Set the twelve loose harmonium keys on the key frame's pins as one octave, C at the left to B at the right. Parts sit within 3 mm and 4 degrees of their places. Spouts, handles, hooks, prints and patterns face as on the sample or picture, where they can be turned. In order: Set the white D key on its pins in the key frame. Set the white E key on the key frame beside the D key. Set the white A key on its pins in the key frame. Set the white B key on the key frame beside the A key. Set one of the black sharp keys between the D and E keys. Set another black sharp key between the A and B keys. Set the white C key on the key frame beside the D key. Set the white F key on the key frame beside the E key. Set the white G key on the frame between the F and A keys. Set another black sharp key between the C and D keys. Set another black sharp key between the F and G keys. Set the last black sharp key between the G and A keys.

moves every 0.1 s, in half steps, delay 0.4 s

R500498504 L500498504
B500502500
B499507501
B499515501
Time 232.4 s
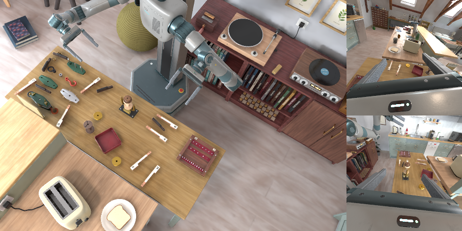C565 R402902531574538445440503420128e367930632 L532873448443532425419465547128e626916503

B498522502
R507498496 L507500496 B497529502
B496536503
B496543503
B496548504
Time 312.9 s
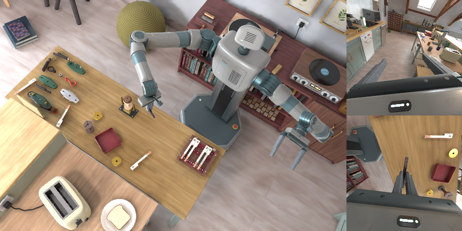C565 R498927452500600501416500446010e477870535 L667873358449532420415465540128e757915421

R592498434500548500500e546482410
R592500434498546501500
R592504434498546501500
R591512432498546501500
R592528434499548498500
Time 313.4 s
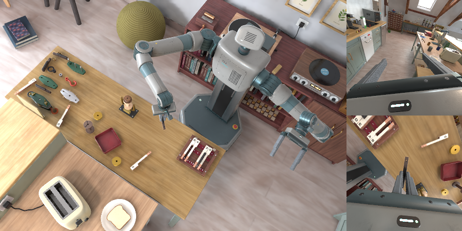C565 R518927436500600501402500480010e484866515 L667873358449532420415465540128e757915421

R592544434497546499500
R588562435498546501500
R587574438498544501500
R582584441500542500500
R576590446497538499500
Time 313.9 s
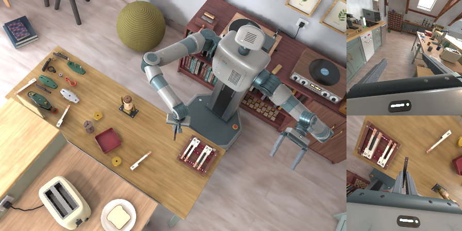C565 R539931420500600501401500516010e496865495 L667873358449532420415465540128e757915421

R561592456497530499500
R543590469497522499500
R523582484498514501500
R512570496
R503550501
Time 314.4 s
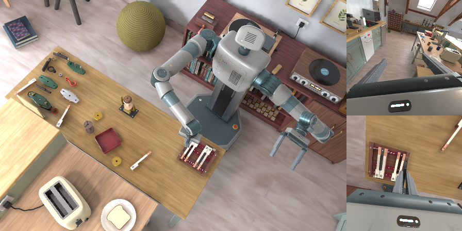C565 R557948406500600501411500546010e510873478 L667873358449532420415465540128e757915421

R502530504
R499514503
hold
R499500503
hold
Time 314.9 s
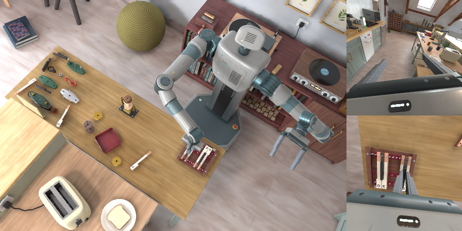C565 R561964402500600501416499554010e515884473 L667873358449532420415465540128e757915421

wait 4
R498496505
hold
hold
hold
R499498503
R499504503
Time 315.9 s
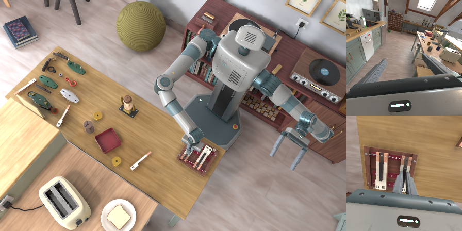C565 R561966403500600500415499553010e515885473 L667873358449532420415465540128e757915421

R499508503
R499510503
R499510503
R500510504
R500512504
R500510504
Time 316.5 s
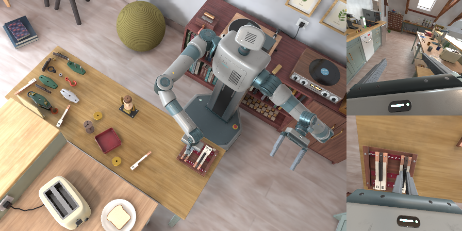C565 R561967403500600500415499553010e515886473 L667873358449532420415465540128e757915421

R499510503
R499510503
R501510502
R501510502
R501510502
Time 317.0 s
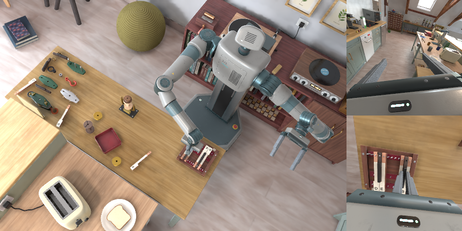C565 R561970403500600500415499553010e515887473 L667873358449532420415465540128e757915421

R499510503
R499510503
hold
hold
hold
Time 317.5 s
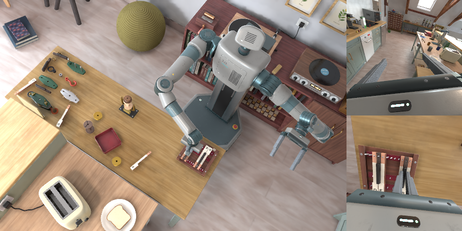C565 R561973403500600500415499553010e515889473 L667873358449532420415465540128e756915421

R500498504500500500510
R500498504500500500505
hold
hold
hold
R501488502
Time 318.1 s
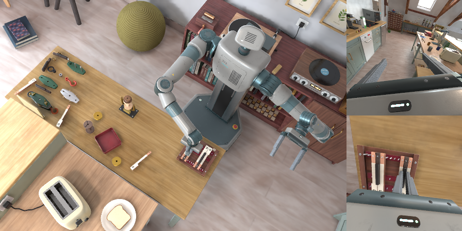C565 R561974403500600500415499553020e515890473 L667873358449532420415465540128e757915421

R501476502
R501450502e499468498
R499430503e500456500
R499412503e499444503
R499410503499500498525
R499422503
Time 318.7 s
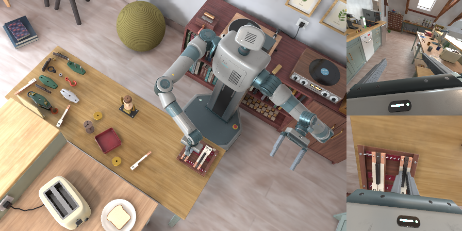C565 R561972403500600501415499553015e515889473 L667873358449532420415465540128e757915421

R499440503
R500466504
R499484503
hold
hold
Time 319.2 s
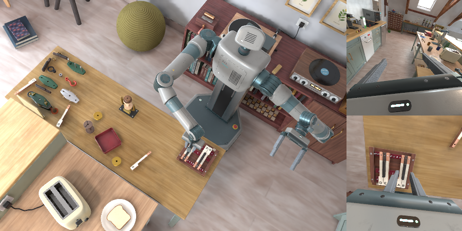C565 R561955403500600500415500553040e514878474 L667873358449532420415465540128e757915421

hold
hold
B501495506
B503485517
B506474530
R495498507500500500500 B509464541
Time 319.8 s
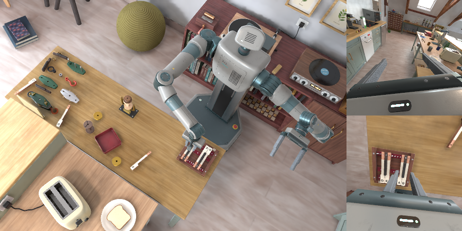C565 R561951403500600500415500553040e514876474 L667873358449532420415465540128e757915421

B511456551
B514449560
B516443567
R501498502 B517439572
B517436575
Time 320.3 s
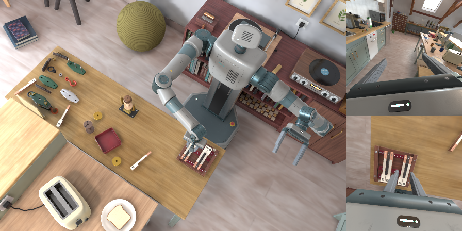C565 R563951401500600500411500546040e510876469 L672873366456532416412465533128e756914435

B518435576
B518436575
B517439571
B516444566
B514450560
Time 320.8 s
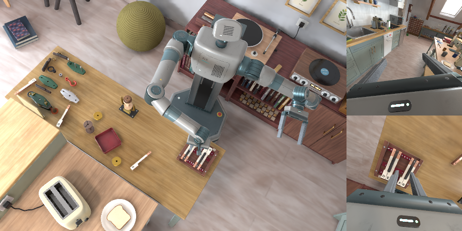C565 R568951398500600500402500522040e501876450 L683873392478532408407465510128e747915480

B511457552
B508465541
B506475529
B504485518
hold
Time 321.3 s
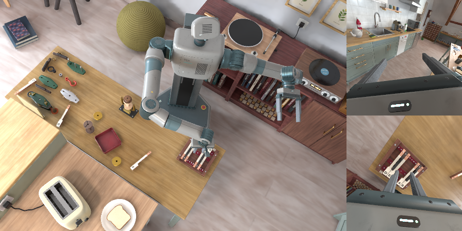C565 R574951396500600500400500496040e496876428 L686873419503532405407465485128e725915522

hold
hold
hold
hold
hold
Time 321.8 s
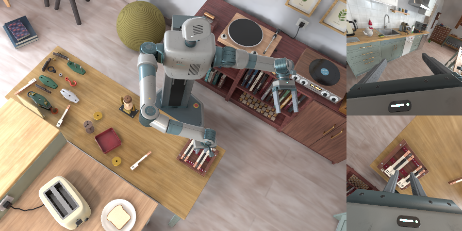C565 R577951396500600500401500486040e496876420 L686873430513532406409465476128e715916536

hold
hold
hold
hold
hold
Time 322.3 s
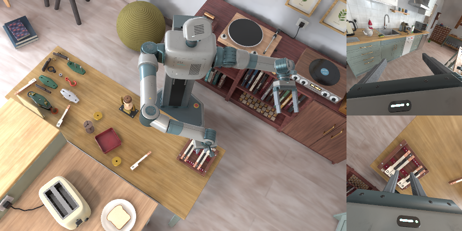C565 R577951396500600500401500486040e496876420 L686873430512532406409465476128e715915535

hold
R487498505
R471498508497502499500
R442498514496504500500
R415498518495506498500
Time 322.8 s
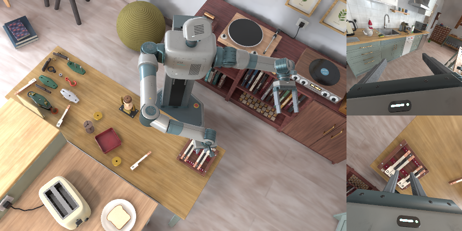C565 R577951396500600500401500486040e496876420 L687873430512532406409465476128e715915535

R390498522493510499500
R374498525493510499500
R367498529491510500500
R366500532493510499500
R366500532491512500500
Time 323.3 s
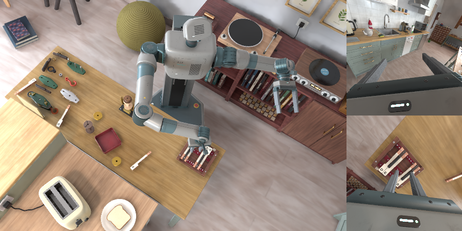C565 R564951398500600497401500490040e481874421 L687873430512532406409465476128e715915535

R364500533491512500500e376490547
R364500533492512502500
R365498534492510502500
R368500535494510501500
R368500535492510502500
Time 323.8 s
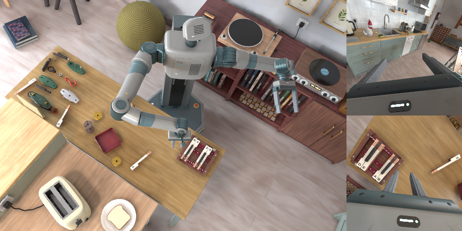C565 R538951404501600490400500497040e457873426 L687873430512532406409465476128e715915535

R366500536492512502500e386506584
R367500538492512502500e392504592
R369500537492512502500
R370502539492510502500
R370500539492510502500
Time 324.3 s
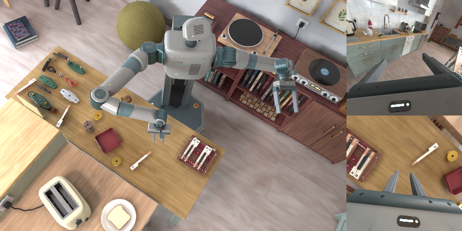C565 R505952412499598483400500507040e425873445 L687873430512532406409465476128e715915536

R368500540492512502500e409520626
R369500542492512502500e419522633
R370500541490512503500e425522641
R371502542490510503500
R371502542490510503500
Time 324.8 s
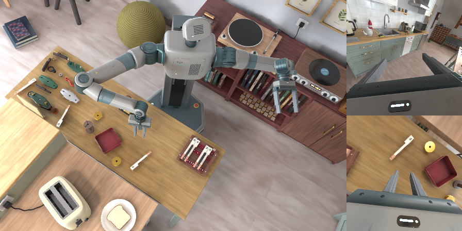C565 R477952421497597476401500515040e402877470 L687873430512532406409465476128e715915535

R372502544493512504500
R372500544493512504500
R373500546491512505500
R374500548490512503500
R374500548490512503500e501540645
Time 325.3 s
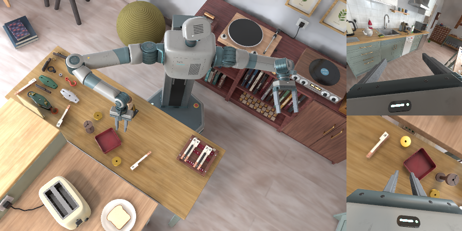C565 R451952429494595470402501522040e389882497 L686873430512532406409465476128e715915536

R374500548491510505500e508536635
R374502548491510505500e516538629
R375502550491510505500
R376502551491512505500
R377502553491512505500e529526602
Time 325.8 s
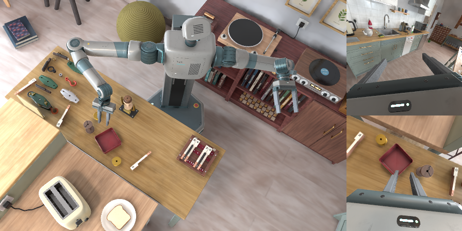C565 R420953440489593464405501532040e386891537 L686873430512532406409465476128e715915536

R377500553491512505500e530522590
R377500553491512505500e531522583
R379500554491512505500e531518574
R379502554492512506500e529520562
R379500554492512506500e526516552
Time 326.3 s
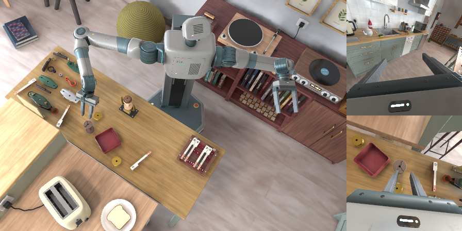C565 R396954450484590460408501538040e390896558 L686873430512532406409465476128e715915536

R379500557492512506500e524516544
R379500559492512506500e522512540
R379500559492510506500e521512537
R379502559492510506500e518516527
R381502558492512506500e514516520
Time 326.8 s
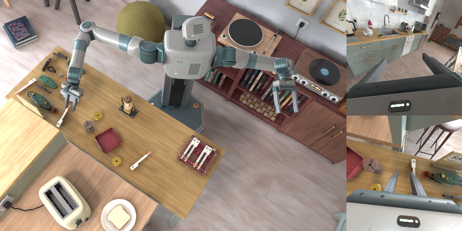C565 R369954461478587456411500546040e396900573 L686873430512532406409465476128e715915535

R382502559492512506500e512514514
R383502561492512506500e506512508
R381500562492512506500e503512501
R381500562492512506500e500512496
R384500563492512506500e497512490
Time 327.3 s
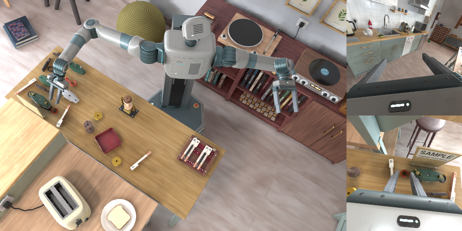C565 R342955474471583453415500553040e401904580 L686873430512532406409465476128e715915536

R384502563492512506500e494514483
R384502563495512507500e489512474
R384500563495512507500e486510467
R388502563495512507500e483508462
R393506563493512508500e481508458
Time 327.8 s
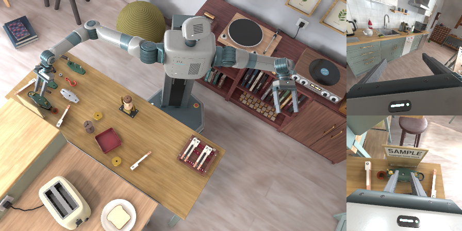C565 R316955488464579451420501560040e401906580 L686873430512532406409465476128e715915536

R408516553495510507500e481510454
R428528543496508506500e484514454
R454538525
R478540513499504503500
R491532505
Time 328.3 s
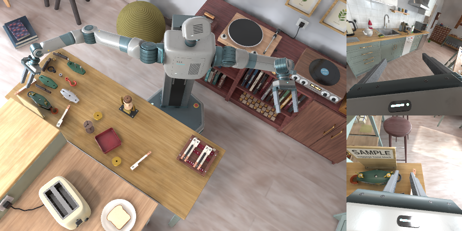C565 R291957502457575450425501566040e398909573 L686873430512532406409465476128e715915535

R499522503
hold
hold
hold
hold
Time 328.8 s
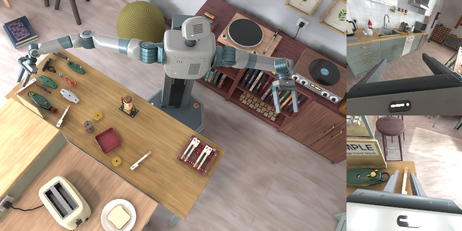C565 R283965507453573450427501569040e395912565 L686873430512532406409465476128e715915536

hold
R502498499
R504498498
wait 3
R502500504500500500490
R501504506
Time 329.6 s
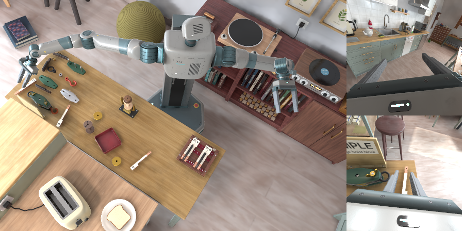C565 R283966506453573450427500569040e396913565 L686873430512532406409465476128e715915536

R500514513
R499524516500502500500
R499532516
R500532513
R500530509
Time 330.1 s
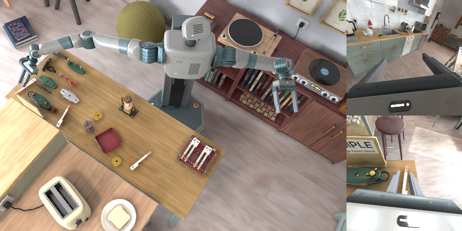C565 R283967507453573450427500569030e396913565 L686873430512532406409465476128e715915536

R501528506
R501530502
R500532500
R501528502
R503518501
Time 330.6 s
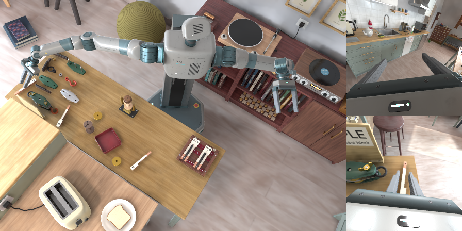C565 R283974510453573451428500569030e396916565 L686873430512532406409465476128e715915536

R503508501
hold
hold
R500498500501500502492
hold
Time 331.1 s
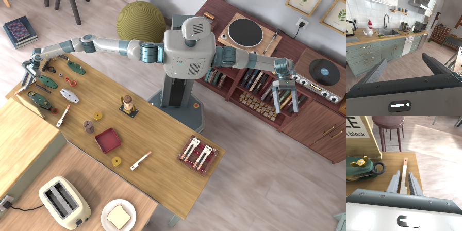C565 R283980510453573451428500569030e396919563 L686873430512532406409465476128e715915536

hold
hold
R503498501500500500478
hold
hold
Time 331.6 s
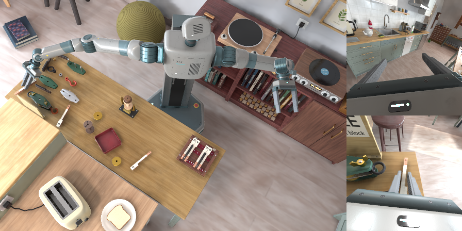C565 R283980510452573451428500569022e397919563 L686873430512532406409465476128e715915536

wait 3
R501486502
R501472502
R500446500e498480514
R502424499e496470520
R502404499e496460522
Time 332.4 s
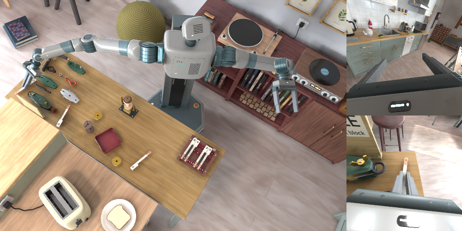C565 R283980510452573451428499569011e397919563 L686873430512532406409465476128e715915536

R505392497e495450525
R514386488e499450530
R527386478e501450533
R546390459e509456540
R562396446e511462539
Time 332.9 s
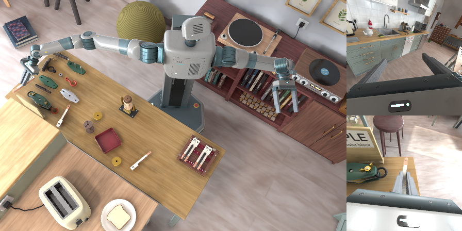C565 R283968510452573451428500569011e396914566 L686873430513532406409465476128e715915535

R576402437499498498500
R580408433499496498500
R584410431
R584412431e505470515
R587412432e501474506
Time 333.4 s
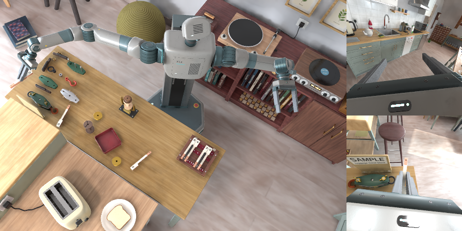C565 R290944504452573452428499570011e397903574 L686873430513532406409465476128e715915535

R587410432498496501500e497476499
R587410434e494474492
R586412434e491472487
R590416434499498498500e487470478
R594424433e485472474
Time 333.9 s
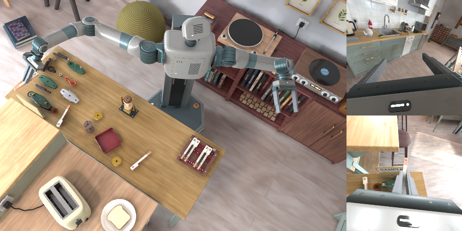C565 R309922487453573451427499569011e398895578 L686873430513532406409465476128e715915535

R601440429499496498500e485478470
R606458426500496500500e485484470
R611476426e485490465 Le498500501
R612490428e484490463
R612498430499496498500e481490458
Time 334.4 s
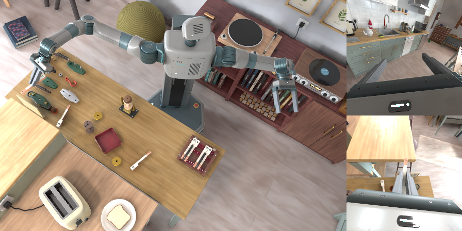C565 R327906474454573450426500568011e396889575 L686873430513532406409465476128e715915535

R613500432e481490449
R616500433e479492441
R616498433500496500500e477494433
R615498435
R616498437
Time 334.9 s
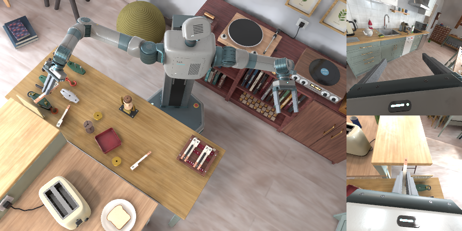C565 R351900457454573449425499566011e393886568 L686873430513532406409465476128e715915535

R618500441499498498500
R619500442499496498500
R617498443
R618498445502496499500
R619498447
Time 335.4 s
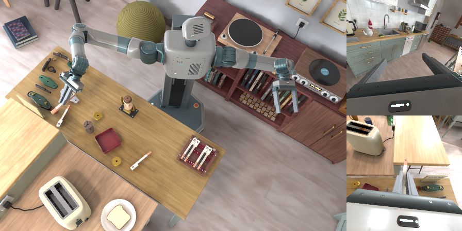C565 R376900442455573448424499565011e388884553 L686873430513532406409465476128e715915535

R620498449
R621500450500498500500
R621498452
R622498454500496500500e531492352
R623498456e542486351
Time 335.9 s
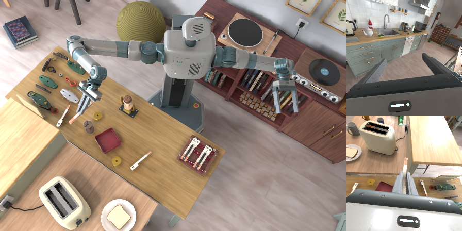C565 R402900429457573447422500563011e385882528 L686873430513532406409465476128e715915535

R624498458e548470359
R625498459500498500500e559450367
R626498461500496500500e565436380
R624498462e573432387
R625498464e580420397
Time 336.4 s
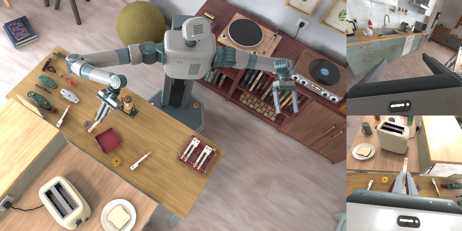C565 R429900418458573446421500562011e390881495 L686873430513532406409465476128e715915535

R626498466499498498500e589410406
R625498468499496498500e598400419
R626498470e605394429
R627498472e614390438
R628498474e624388449
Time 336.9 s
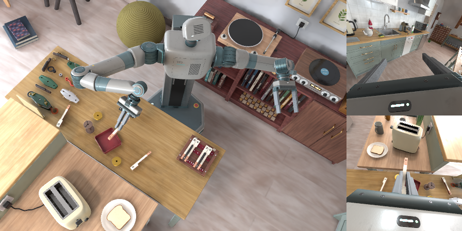C565 R457901408458573446420499560011e405868467 L687873430513532406409465476128e715915535

R628498474499496498500e632390460
R627498476e637406465
R628496478e632438460
R629498480502496499500e629470453
R629500480e626488452
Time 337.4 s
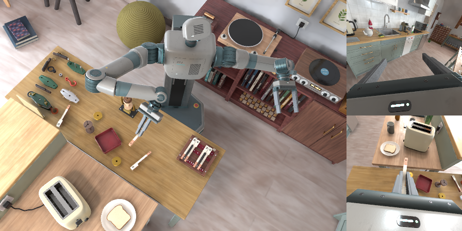C565 R485901400459573445420500559011e429844451 L687873430513532406409465476128e715915535

R629502480499496498500e628498456
R631514483e628506460
R630526486499496498500
R626542488
R621556491
